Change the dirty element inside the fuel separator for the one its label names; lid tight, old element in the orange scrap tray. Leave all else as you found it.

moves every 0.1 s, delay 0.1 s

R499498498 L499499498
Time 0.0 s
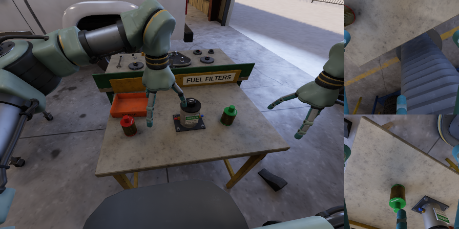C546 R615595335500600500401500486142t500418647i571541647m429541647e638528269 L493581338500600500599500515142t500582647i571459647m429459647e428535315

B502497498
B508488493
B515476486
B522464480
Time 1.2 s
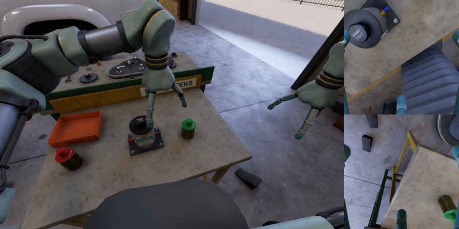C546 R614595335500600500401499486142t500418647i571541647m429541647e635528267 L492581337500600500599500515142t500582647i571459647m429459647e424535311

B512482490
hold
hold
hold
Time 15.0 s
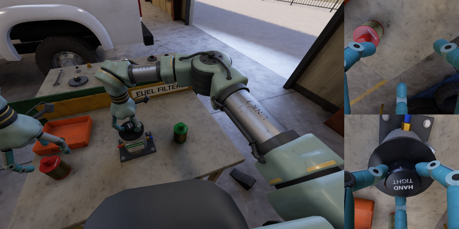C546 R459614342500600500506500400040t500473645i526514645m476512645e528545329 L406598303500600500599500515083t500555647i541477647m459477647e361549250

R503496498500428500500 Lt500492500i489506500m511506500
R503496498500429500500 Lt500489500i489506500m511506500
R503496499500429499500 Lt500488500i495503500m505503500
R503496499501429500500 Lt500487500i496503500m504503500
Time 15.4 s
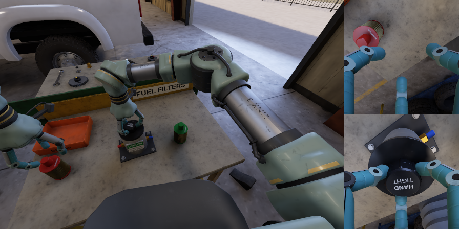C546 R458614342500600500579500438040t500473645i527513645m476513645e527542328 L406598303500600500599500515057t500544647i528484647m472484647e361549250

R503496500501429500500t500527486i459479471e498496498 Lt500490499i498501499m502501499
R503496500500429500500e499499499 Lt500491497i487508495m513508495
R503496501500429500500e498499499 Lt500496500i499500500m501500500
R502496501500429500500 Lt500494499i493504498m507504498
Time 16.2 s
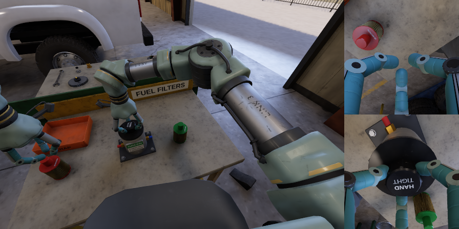C546 R459614342501600500554499584040t500473644i528513646m477514645e526538328 L406598303500600500599500515015t500519643i512493642m488493642e360549251

R500496500500428500500
R500496500500432500500t500520491i467483481m529486484
R499496499500451500500t500507498i487494496m511496496
R499496499500473500500t500499500i501500500m500501500
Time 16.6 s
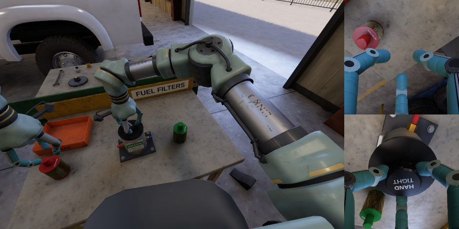C546 R459613342501600500474500597040t500473645i527514646m476513645e526537327 L405598303500600500599500515038t500527647i523486646m477486646e360549250

R500497498t500498500i502500500m500502500
Rt500498500i503501500m500503500
Rt500497500i504501500m499503500
Rt500494500i504503500m496505500
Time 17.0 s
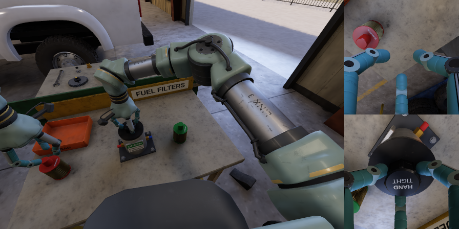C546 R459613342500600501452500588047t500470645i529515646m472514646e525536327 L405598303500600500599500515038t500527647i524486646m476486646e360549250

Rt500494501m495506500
Ri501503500
Rt500498501m498501501
R502500499
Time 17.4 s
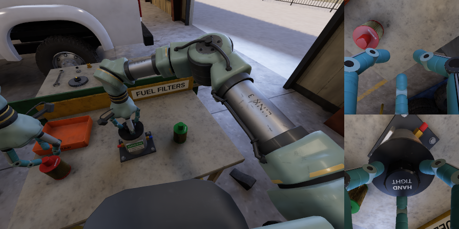C546 R458613342500600501452500588058t500464646i533518646m468519646e526536327 L405598303500600500599500515038t500527647i524486646m476486646e361549251

Rt500499500
R502500500
hold
R502499499
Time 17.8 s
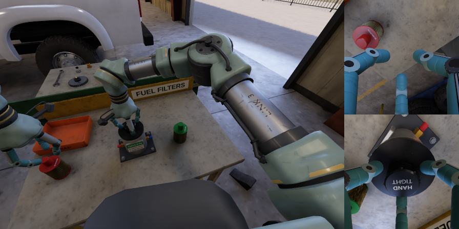C546 R459613342501600501452500588060t500462646i532519646m467519647e526536327 L406598303500600500599500515038t500527647i524486646m476486646e360549251

hold
hold
R501498499500523501500
R501498499500545501500
R501499499500564501500
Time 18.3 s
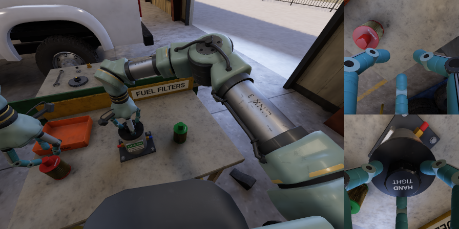C546 R459613342500600500456500590060t500462646i532519646m467519647e526536327 L406598303500600500599500515038t500527647i524486646m476486646e360549251

R502499499500568500500
R502499499500570500500
R502498499500570500500
R501499499500570500500e500509501
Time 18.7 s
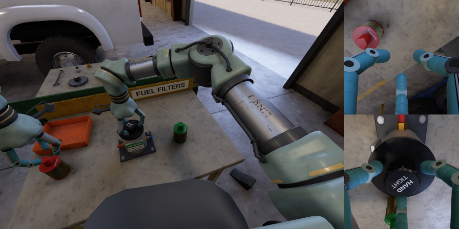C546 R459613342500600500530500595060t500462646i532519646m467519647e526537328 L405598303500600500599500515038t500527647i524486646m476486646e360549251

R501499499500569500500
R501499499500569500500
R501498499501569501500
R502499499501570500500
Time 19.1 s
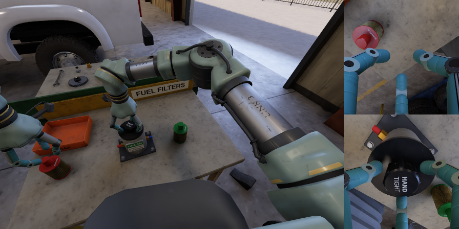C546 R459613342500600500590500543060t500462646i532519646m467519647e526539328 L405597303500600500599500515038t500527647i524486646m476486646e360549251

R502499498501570500500
R502499498500570500500
R501498499500569501500
R501498499500570501500
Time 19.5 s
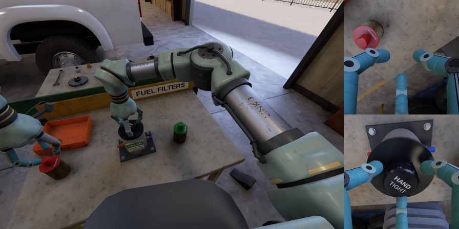C546 R459613342500600501593500463060t500462646i532519646m467519647e527541328 L405597303500600500599500515038t500527647i524486646m476486646e360549251

R501498499500570501500e499512502
R501499499500570500500
R502499499500569500500
R502499499500569500500
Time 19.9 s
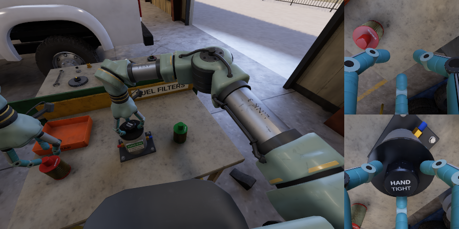C546 R459613342500600500537500407060t500462646i532519646m467519647e528544329 L406598303500600500599500515038t500527647i524486646m476486646e360549251

R501499498500569500500
R501499498500570500500
R501499499500566500500t500504500i497498500m504498499
R501499499500548500500t500511500i490494500m511494499
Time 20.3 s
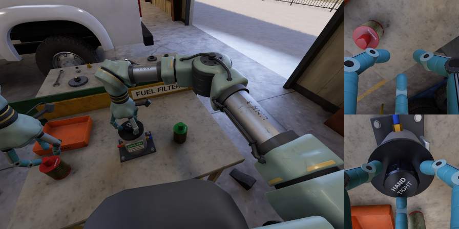C546 R459613342500600500458500409060t500462646i532519646m467519647e528547330 L405598303500600500599500515038t500527647i524486646m476486646e360549251

R502498499500522500500t500511501m511494500
R502498499500486500500t500510500i491495500m509495500
R502498499501456500500t500507496i489494495m511493495
R501499499500437500500t500520490i473484485m527484484
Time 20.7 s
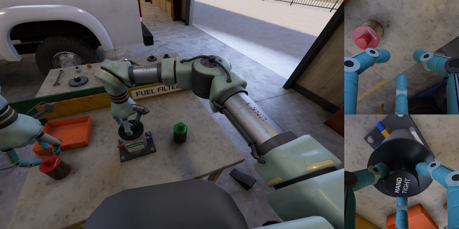C546 R459613342500600500428500430045t500471648i527516647m473516648e528548330 L405598303500600500599500515038t500527647i524486646m476486646e360549250

R501499499500430500500t500532481i462477471m540477469
R501497499500429500500i462477472m540477470
R501497499500428500500t500532482m539477471
R501497499500428500500
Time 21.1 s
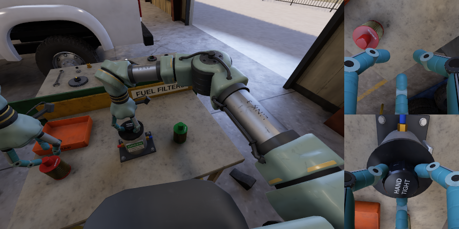C546 R459614342500600500496500400042t500472646i525515645m475515646e528545329 L405598303500600500599500515038t500527647i524486646m476486646e360549250

R501497498500429500500
R501497498500429500500
R502497498500429500500
R502497498500428500500
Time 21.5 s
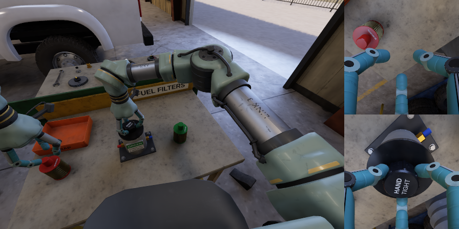C546 R459614342500600500571500430041t500472645i525515645m475515646e527541328 L406598303500600500599500515038t500527647i524486646m476486646e360549250

R502497498500428500500e498499499
R502497498500428500500
R502497498500429500500
R502497498500429500500
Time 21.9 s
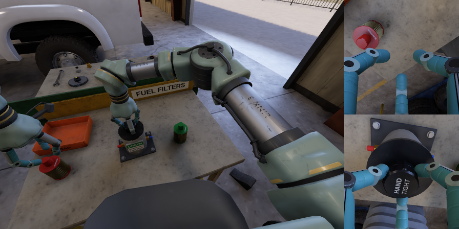C546 R459613342500600501600500507041t500472645i525515645m475515646e527540328 L406598303500600500599500515038t500527647i524486646m476486646e361549250

R502497497500429500500
R503497498500429499500
R503497498500429499500
R503497498500429499500
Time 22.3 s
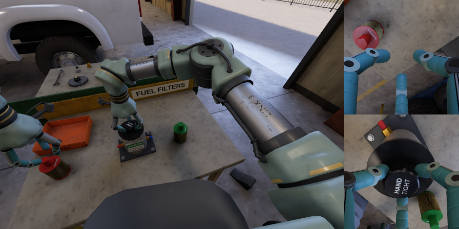C546 R459613342500600501562500578041t500472645i525515646m475516646e527538328 L406598303500600500599500515038t500527647i524486646m476486646e361549250

R503497498500429500500
R503497498500429500500
R503497499500432500500t500524489i470481482m530480481
R503497499500451499500t500508497i489493496m511492496
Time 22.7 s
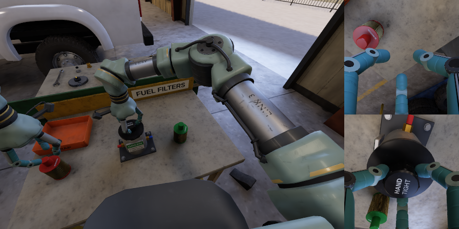C546 R459613342500600501484499599041t500472645i525515646m475516646e526536327 L406598303500600500599500515038t500527647i524486646m476486646e361549250

R503497499500473499500t500499500i501500500m499500500
Rt500498500i501501500m498501500
Rt500497500i502501500m498501500
Rt500496500i502501500m498501500
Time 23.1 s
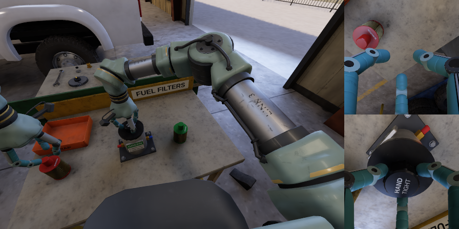C546 R459613342500600500443500582047t500470646i527517646m473517646e526536327 L406598303500600500599500515038t500527647i524486646m476486646e361549250

Rt500494501i505502500m495502500
Ri505502500
hold
Rt500498500i501500500m498500500
